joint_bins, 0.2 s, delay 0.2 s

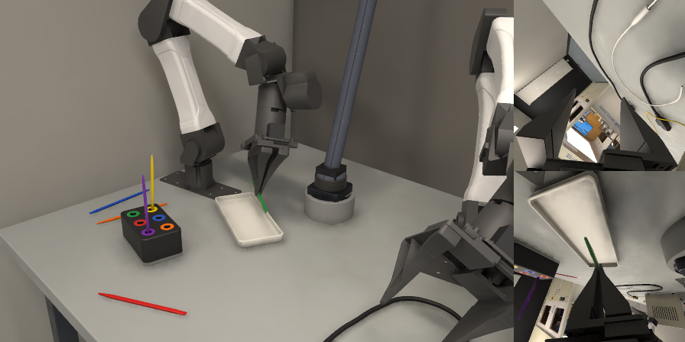R joints 93 -20 136 50 119 38, 110 -96 65, 48 25 -84, -72 66 -22, 2. L joints -20 -28 145 12 60 21, 359 303 115, 80 -24 -54, -15 81 -57, 75. Camera 816 430 482, -74 -55 -39, -60 80 0

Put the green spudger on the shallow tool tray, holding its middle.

128 126 132 125 129 126 0 128 128 128 128 128 128 255
